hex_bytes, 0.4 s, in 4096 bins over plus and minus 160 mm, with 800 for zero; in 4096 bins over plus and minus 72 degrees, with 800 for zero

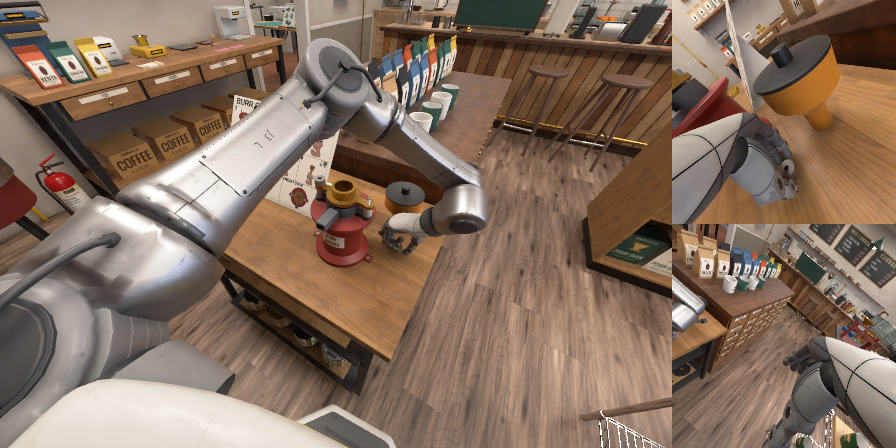R 498 103 76, 0 100 0, 42 0 91, 104, tips 9 -10 133, 25 112 135, 7 113 135, -11 113 131. L 172 524 429, 0 100 0, 78 0 -63, 30, tips 15 -28 135, 26 -74 136, 7 -73 135, -11 -43 71. Base. Head 25 45. Camera 547, 0 71 70, 100 0 0

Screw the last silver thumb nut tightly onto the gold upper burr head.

80080080080080080000080080080080080080080080080080080080080080382C800800800BB68057E08008008198008038197FD800800800800800800800800
